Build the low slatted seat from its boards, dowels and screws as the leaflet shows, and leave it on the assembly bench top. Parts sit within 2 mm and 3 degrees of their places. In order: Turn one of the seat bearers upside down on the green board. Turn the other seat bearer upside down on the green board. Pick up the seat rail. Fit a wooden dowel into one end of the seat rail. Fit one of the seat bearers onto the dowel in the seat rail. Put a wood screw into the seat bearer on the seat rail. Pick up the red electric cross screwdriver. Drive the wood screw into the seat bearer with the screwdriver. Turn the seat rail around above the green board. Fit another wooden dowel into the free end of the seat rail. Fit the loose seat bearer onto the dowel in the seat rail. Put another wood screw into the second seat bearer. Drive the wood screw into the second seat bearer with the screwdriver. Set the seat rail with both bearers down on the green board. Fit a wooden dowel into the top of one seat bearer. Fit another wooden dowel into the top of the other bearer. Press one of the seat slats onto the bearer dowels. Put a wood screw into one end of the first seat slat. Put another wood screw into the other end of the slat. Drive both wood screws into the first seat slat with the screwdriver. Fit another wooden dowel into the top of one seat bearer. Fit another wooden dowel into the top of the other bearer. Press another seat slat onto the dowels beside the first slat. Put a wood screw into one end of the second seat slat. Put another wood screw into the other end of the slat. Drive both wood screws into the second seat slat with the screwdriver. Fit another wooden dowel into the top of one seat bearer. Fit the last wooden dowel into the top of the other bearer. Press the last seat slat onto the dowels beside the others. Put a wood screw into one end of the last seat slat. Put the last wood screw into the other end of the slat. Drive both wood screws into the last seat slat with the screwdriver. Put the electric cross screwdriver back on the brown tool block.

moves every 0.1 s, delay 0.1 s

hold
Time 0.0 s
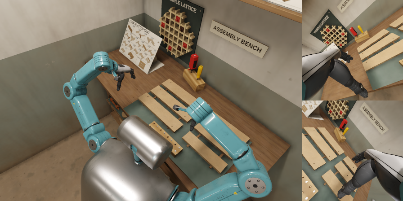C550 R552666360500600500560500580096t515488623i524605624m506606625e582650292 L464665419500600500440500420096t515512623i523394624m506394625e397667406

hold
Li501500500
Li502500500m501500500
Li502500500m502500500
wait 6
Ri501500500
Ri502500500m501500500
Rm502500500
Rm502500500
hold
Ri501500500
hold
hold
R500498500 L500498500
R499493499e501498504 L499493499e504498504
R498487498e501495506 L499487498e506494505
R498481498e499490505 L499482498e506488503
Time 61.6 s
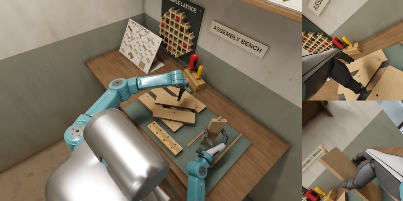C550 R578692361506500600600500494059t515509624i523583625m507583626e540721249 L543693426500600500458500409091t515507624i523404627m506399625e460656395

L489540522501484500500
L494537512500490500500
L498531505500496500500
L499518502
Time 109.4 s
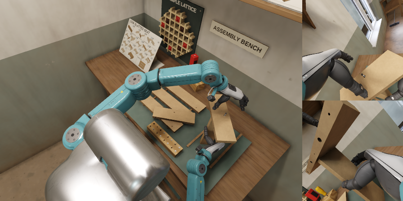C550 R578692363505500600600500495059t515509624i524583625m507583625e540721251 L583651366511599499401511505096t515513623i523396625m506394625e486626374

hold
hold
hold
hold
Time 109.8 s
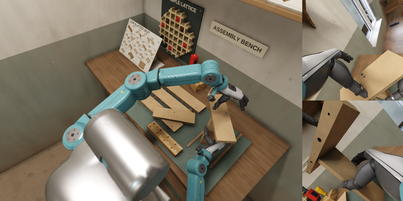C550 R578692363505500600600500495059t515509624i524583625m507583625e540721251 L583651366511599499401511505096t515513623i523396625m506394625e486626374

hold
hold
hold
hold
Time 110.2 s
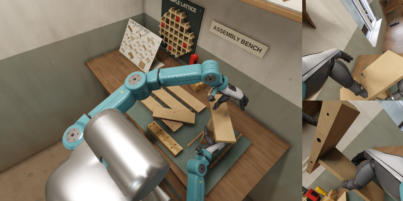C550 R578692363505500600600500495059t515509624i524583625m507583625e540721251 L583651366511599499401511505096t515513623i523396625m506394625e486626374

hold
hold
hold
hold
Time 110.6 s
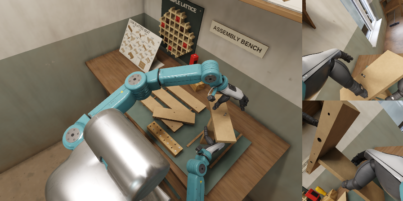C550 R578692363506500600600500494059t515509624i524583625m507583625e540721251 L583651366511599499401511505096t515513623i523396625m506394625e486626374

Rt502541491i499480497
hold
hold
R500500500
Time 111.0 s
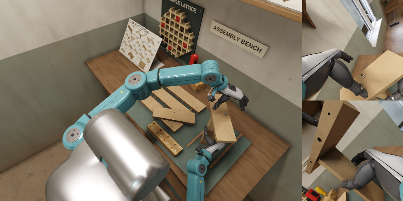C550 R578692363506500600600500494059t516509624i525583625m507583625e540721251 L583651366511599499401511505096t515513623i523396625m506394625e486626374

hold
hold
hold
hold
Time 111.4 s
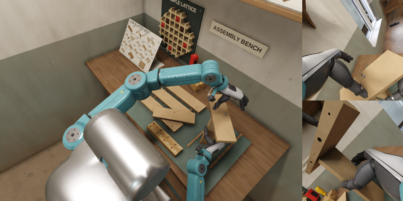C550 R578692363506500600600500494059t515509624i525583625m507583625e540721251 L583651366511599499401511505096t515513623i523396625m506394625e486626374

hold
hold
hold
hold
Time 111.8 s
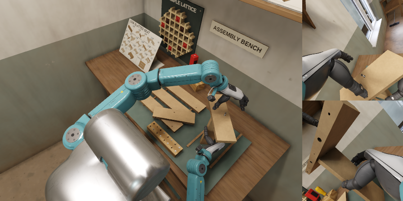C550 R578692363506500600600500494059t515509624i525583625m507583625e540721251 L583651366511599499401511505096t515513623i523396625m506394625e486626374

hold
hold
hold
hold
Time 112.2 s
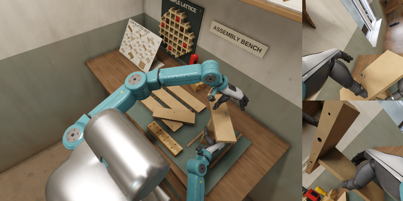C550 R578692363506500600600500494059t515509624i525583625m507583625e540721251 L583651366511599499401511505096t515513623i523396625m506394625e486626374

hold
hold
hold
hold
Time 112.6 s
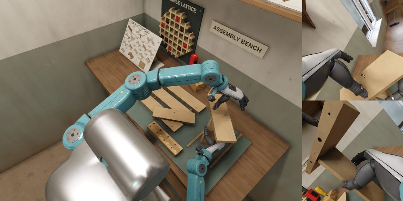C550 R578692363506500600600500494059t515509624i525583625m507583625e540721251 L583651366511599499401511505096t515513623i523396625m506394625e486626374

hold
hold
hold
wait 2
Rt503541491
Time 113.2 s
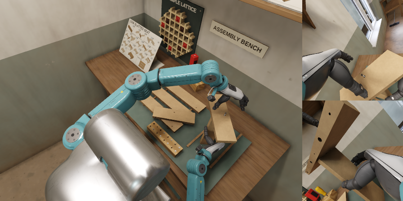C550 R578692363506500600600500494059t515509624i525583625m507583625e540721251 L583651366511599499401511505096t515513623i523396625m506394625e486626374

hold
hold
hold
hold
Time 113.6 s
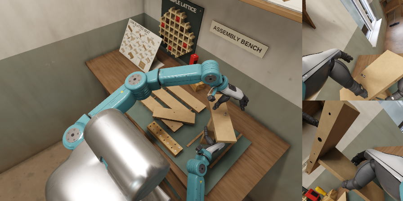C550 R578692363506500600600500494059t516508624i525583625m507583625e540721251 L583651366511599499401511505096t515513623i523396625m506394625e486626374

hold
L490501511502501500500t500490501i500505500m500506500e488496510
L479503524503502499500t500484501i500511500m500511500
L468504535504503499500t500486501i500510500m500512500
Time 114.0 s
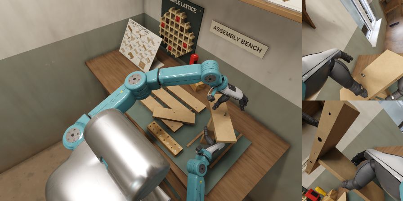C550 R578692363505500600600500495060t516508624i525583625m507583625e540721251 L582651367511599500401511506096t515510623i523398625m506395625e484626375

L463505540505504500500t500493500i501507498m500511500
L459506543506505500500i501501499m500505500
L456506544507505500500t500497500m500501500e457508527
L455507545507505500500t500499500i500502500m500502500e455507524
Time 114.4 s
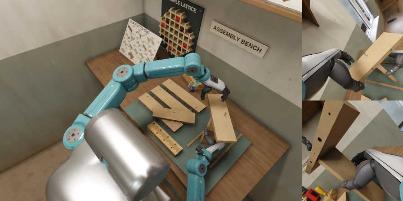C550 R578692363505500600600500495059t516508624i525583625m507583625e540721251 L567653383513599507401512512072t515496624i524409625m506409625e469628388

Re500499499 L455507545507505500500
L455508544507504500500
L454507543507504499500
L452510542507504499500
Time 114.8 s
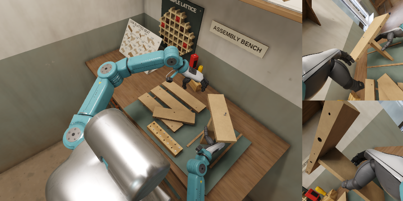C550 R578692363505500600600500495060t516508624i525583625m507583625e540720251 L548655402514598517403511520070t515495624i524411625m506411625e450632397

L453509542508504499500
L452510541508503500500
L452510540508503500500
R500495500 L451511539509502499500e457508498
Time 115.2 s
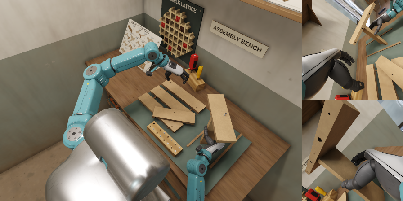C550 R578692363505500600600500495060t516508624i525583625m507583625e540721251 L528659420517595527404510527069t515495624i524411625m506411625e432638400

R500489500 L450512538510502499500
R500481500e514495504 L449512537510502499500
R499478500t506541491i498480497e521493504 L449513536510502499500
R500485500e516495503 L449514535510502499500
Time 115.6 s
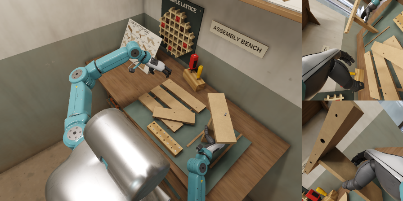C550 R578689363506501600600500494059t513508624i524583625m507583625e543720252 L507664437520590539405508531069t515495624i524411625m506411625e415642399

R500494500e506498501 L448514534510501499500
Re501499500 L447514534511501498500
L447514533511501498500
L447514533511501498500
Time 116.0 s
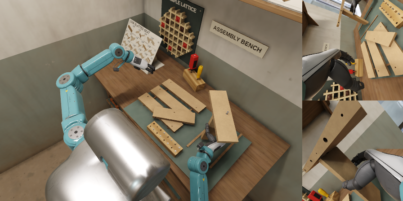C550 R578685363506500600600500494059t514508624i524583625m507583625e547718253 L486670452523583551406505534069t515495624i524411625m506411625e400646394

R500499500t507541491i498480497 L449514533511500499500
L452513532510500499500
L456512529509500499500
L462510525508500499500
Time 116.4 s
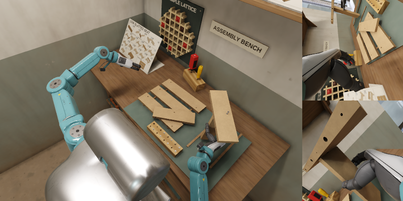C550 R578685363506500600600500494060t515508624i523583625m506583625e547718253 L465675466526573563407502536069t515495624i524411625m506411625e391648389

L470508520507500499500
L482504512
L493501504502500500500
hold
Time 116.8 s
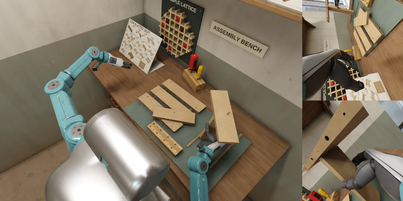C550 R578685363506500600600500494060t516508624i523583625m506583625e547718253 L452678474527567569407501536069t515495624i524411625m506411625e389649388

hold
L500500500
B500502498
B500508490
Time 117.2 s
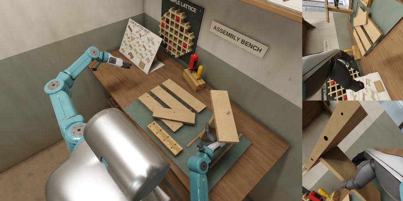C550 R578685363506500600600500494060t516508624i523583625m506583625e547718253 L452678474527566570407500536069t515495624i524411625m506411625e389649388

Rt503541490 B499516478
B499524467
B499532457
B499539448
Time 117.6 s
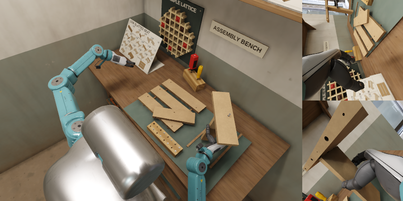C550 R578685360511500599599500489059t515508624i523583625m506583625e541718252 L459678479531566568409500542069t515495624i524411625m506411625e391649396

B499545440
B499550433
B499553427
B500556424
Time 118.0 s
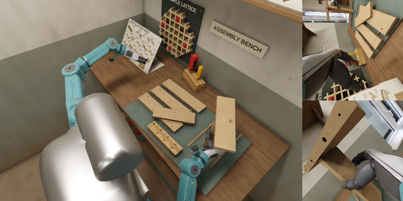C550 R578685352529500596596500471059t514508624i523583625m506583625e522718252 L482678490543567561418500557069t515495624i524411625m506411625e401649420

B500557423
B500557423
B500556424
B500554427
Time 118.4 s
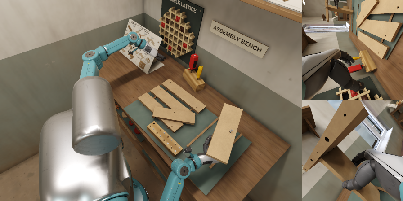C550 R576685341550500586586500450059t514508624i523583625m506583625e498718257 L514678498556567550433500575069t515495624i524411625m506411625e419649449

B499550432
B499545438
B499539446
B499533455
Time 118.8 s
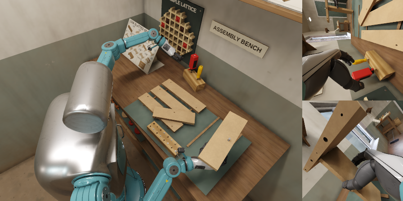C550 R572685332567500574574500433059t514508624i523583625m506583625e478718266 L544678498565567537450500587069t515495624i524411625m506411625e441649470

B499526465
Rt506541491 B499518476
B499509488
hold
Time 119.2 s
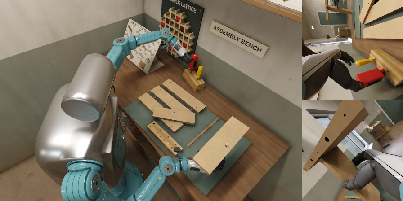C550 R569685328575500566566500425059t514508624i523583625m506583625e468718272 L560678496568567530460500592069t515495624i524411625m506411625e454649479

hold
hold
hold
hold
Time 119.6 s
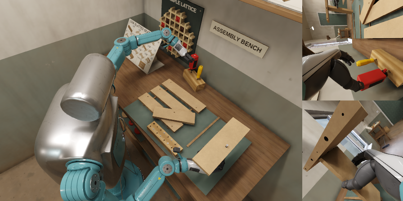C550 R569685327575500566566500425059t515508624i523583625m506583625e468718273 L561678495569567529461500592069t515495624i524411625m506411625e455649480

hold
L508509509
L516519517
L522524518
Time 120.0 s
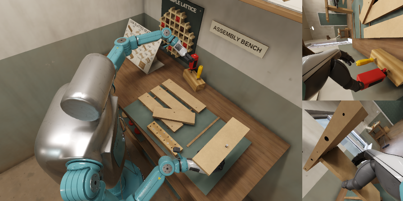C550 R569685328575500566566500425059t515508624i523583625m506583625e468718273 L563680498569567529461500592069t515495624i524411625m506411625e460651479

L523523514
L520519510
L515515507
L508508504
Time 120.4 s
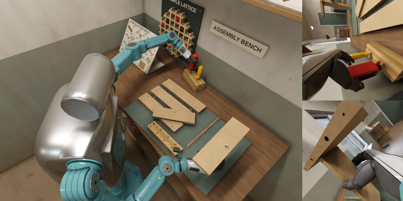C550 R569685328576500566566500424059t515508624i523583625m506583625e468718273 L571689503569567529461500592069t515495624i524411625m506411625e472654474

L503503501
hold
hold
hold
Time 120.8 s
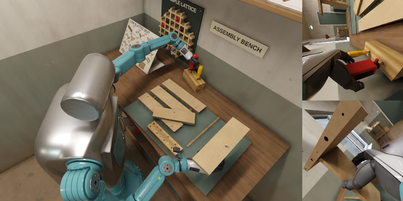C550 R569685328575500566566500425059t515508624i523583625m506583625e468718273 L573691504569566529461500592069t515495624i524411625m506411625e476655472

hold
hold
L499499500
hold
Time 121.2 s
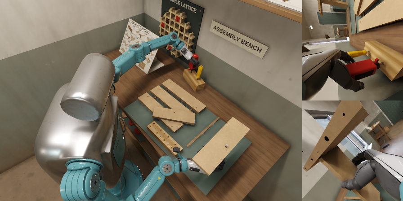C550 R569685328575500566566500425059t515508624i523583625m506583625e468718273 L573691504569567529461500592069t515495624i524411625m506411625e476655472

L499500500
hold
hold
hold
Rt504541491 Lt500494500i500506500m500505500
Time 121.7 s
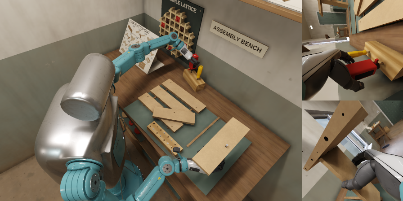C550 R569685328575500566566500425059t515508624i523583625m506583625e468718273 L573691504569567529461500592069t515495624i524411625m506411625e476655472

hold
Lt500494500i500506500m500505500
Lt500495500i500506500m500505500
Lt500496500i500506500m500505500
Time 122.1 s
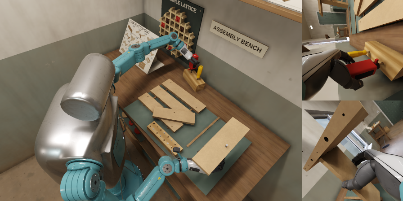C550 R569685328575500566566500425059t515508624i523583625m506583625e468718273 L573691504569567529461500592059t515490624i524417625m506416625e476655472

Lt500496500i500505500m500505500
Lt500496500i500505500m500505500
Lt500496500i500505500m500505500
Lt500496500i500504500m500505500
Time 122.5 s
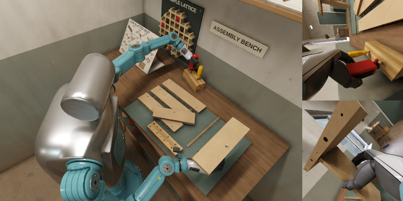C550 R569685328575500566566500425059t515508624i523583625m506583625e468718273 L573691504569567529461500592047t515485624i524423625m506422625e476655472

Lt500496500i500504500m500505500
Lt500496500i500504500m500505500
Lt500501500i500499500m500502500
Lt501487498i499505499m500505498
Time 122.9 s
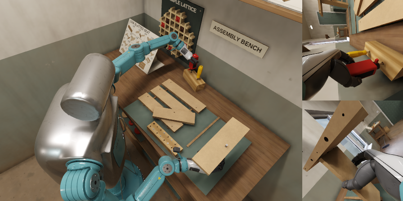C550 R569685328575500566566500425059t515508624i523583625m506583625e468718273 L573691503569567529461500592039t515482624i524428625m506428625e476655472

Lt502472493i498512497m500511496
Lt503463487i498518495m500517493
Lt503465488
Lt503464487i498520495m499519493
hold
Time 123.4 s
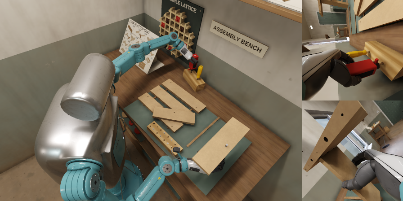C550 R569685328575500566566500425059t515508624i523583625m506583625e468718273 L573691504569567529461500592036t515479624i524428625m507428625e476655472

hold
hold
hold
hold
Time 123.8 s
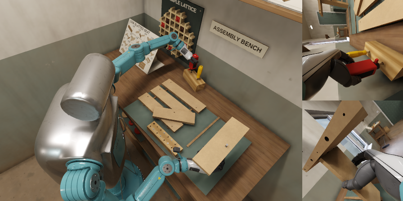C550 R569685328575500566566500425059t515508624i523583625m506583625e468718273 L573691504569567529461500592036t515479624i524428625m506428625e476655472

hold
hold
hold
hold
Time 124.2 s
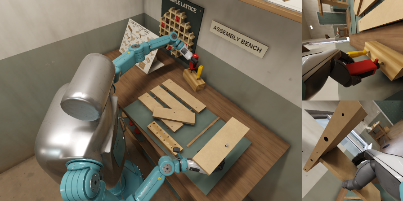C550 R569685328575500566566500425059t515508624i523583625m506583625e468718273 L573691504569567529461500592036t515479624i524428625m506428625e476655472

L500499500
L500497500
L500494500
L499491500
L499490500
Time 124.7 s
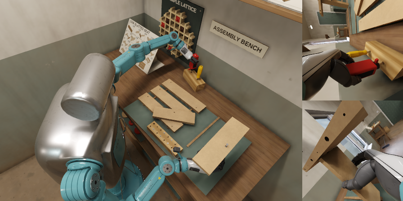C550 R569685328575500566566500425059t515508624i523583625m506583625e468718273 L573690504569567529461500592036t515479624i524428625m506428625e476655472

L499492500500500500500
L500494500
hold
hold
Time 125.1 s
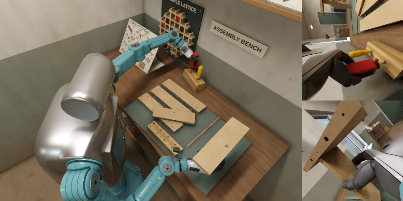C550 R569685328575500566566500425059t515508624i523583625m506583625e468718273 L573687504568567529461500592036t516479624i524428625m506428625e476653472

hold
Lt505465487
hold
hold
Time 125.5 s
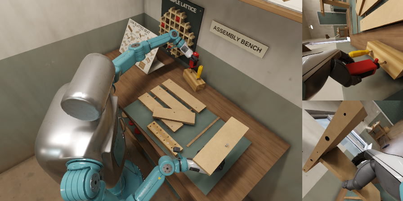C550 R569685328575500566566500425059t515508624i523583625m506583625e468718273 L573687504568567529461500592036t516479624i524428625m507428625e476653472

L499499499t503464487
hold
Lt502464487
hold
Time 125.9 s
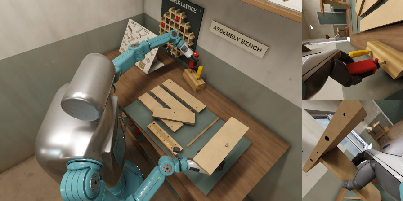C550 R569685328575500566566500425059t515508624i523583625m506583625e468718273 L573687504568567529461500592036t517479624i524428625m507429625e476653472

hold
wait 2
L500484500
L499467500
L498453498
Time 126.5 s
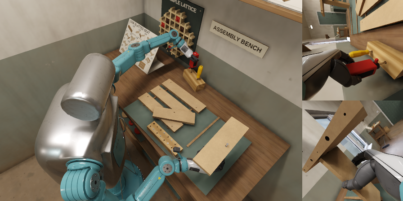C550 R569685328575500566566500425059t515508624i523583625m506583625e468718273 L573685504568567529461500592036t516479624i524428625m507428625e476653472

L495448494500502500500
L488447485500505499500
L479450476500508499500e476486512
L472456468500510499500e467489514
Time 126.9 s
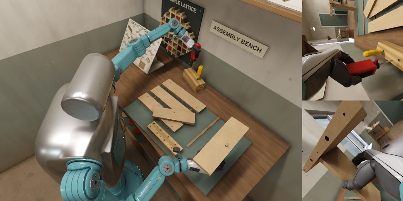C550 R569685328576500566566500424059t515508624i523583625m506583625e468718273 L571665501570567527464500593036t516479624i524428625m506429625e474645473

L468462462499512498500
L466468457499512498500
L464473456500511499500
L463476454500511499500
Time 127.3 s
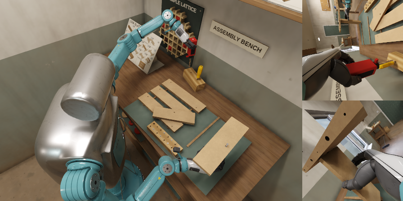C550 R569685328575500566566500425059t515508624i523583625m506583625e468718273 L559649485574565516478501598036t516479624i524428625m506429625e460643478

L463479454499511499500
L463481453499511499500
L462483453500511499500
L462483452500511499500
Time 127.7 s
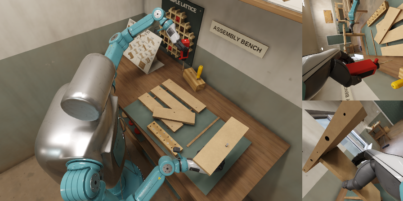C550 R569685328575500566566500425059t515508624i523583625m506583625e468718273 L544640466577564505493500600036t516479624i524428625m506429625e448643481

L462483452499511499500
L462483453499511499500
L463483454499511499500
L466484457499510499500
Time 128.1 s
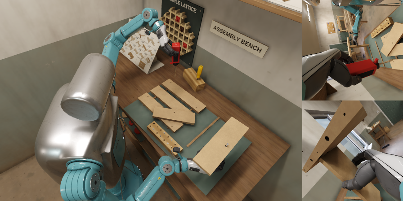C550 R569685328575500566566500425059t515508624i523583625m506583625e468718273 L528633446578562494507500600036t516479624i524428625m506429625e440644481

L470484461499509499500
L474485467500508500500
L479487473500507500500
L488492484
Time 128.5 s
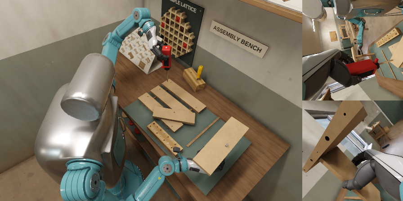C550 R569685328575500566566500425059t515508624i523583625m506583625e468718273 L515627429577562485520500598036t516479624i524428625m506429625e440643481

L495497494499502500500
hold
hold
hold
